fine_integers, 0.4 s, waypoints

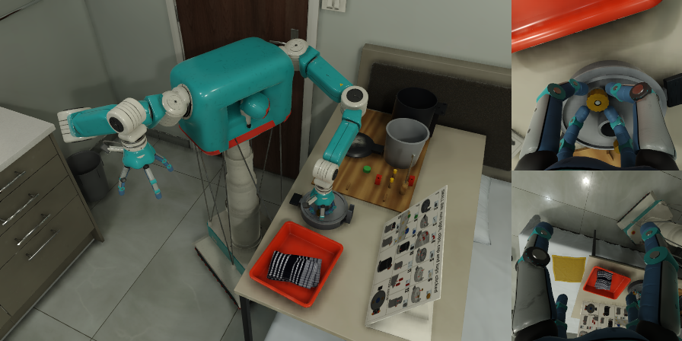R 320 -495 450, 0 0 -100, 0 100 0, 126, tips 0 -73 123, 72 0 123, 0 72 123, -72 0 123. L 472 45 61, 0 0 -100, -63 -78 0, 34, tips 0 24 123, 23 0 123, 0 -23 123, -23 0 123. Base. Camera 1149 -697 1239, -59 40 -70, 59 81 -3
32048,-49461,45001,4,-31400,-4,12610,0,-7258,12321,7242,0,12326,0,7239,12327,-7244,0,12325,47214,4523,6093,29588,-10437,-52,3379,0,2388,12306,2328,0,12272,0,-2331,12283,-2348,0,12288,0,0,0

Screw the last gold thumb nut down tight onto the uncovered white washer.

32046,-49456,45005,3,-31407,-2,12610,0,-7253,12323,7235,0,12329,0,7235,12329,-7235,0,12329,47205,4494,6138,31191,3286,-46,3387,0,2306,12328,2287,0,12262,0,-2306,12305,-2360,0,12291,-4,4,3
